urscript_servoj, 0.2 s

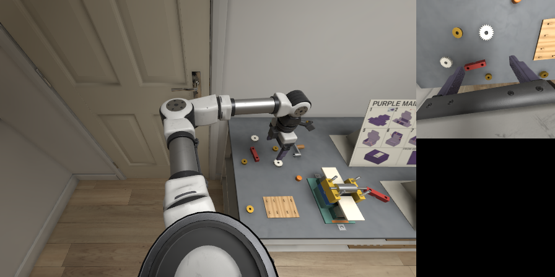R joints -19 88 91 104 93 89 -3, 661 -272 121, 0 -1 -100, -99 -14 0, 94. Torso joints 684. Base. Head 0 50. Camera 247 0 671, 64 0 -77, 0 -100 0
servoj([-0.3317, 1.5296, 1.5881, 1.8088, 1.6162, 1.5585, -0.0463])
rq_move(37)
set_torso([0.684])
set_base([0.000, 0.000, 0.0000])
set_head([0.0009, 0.8739])

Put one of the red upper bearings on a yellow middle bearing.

servoj([-0.4059, 1.5120, 1.6248, 1.7761, 1.6403, 1.5245, 0.0319])
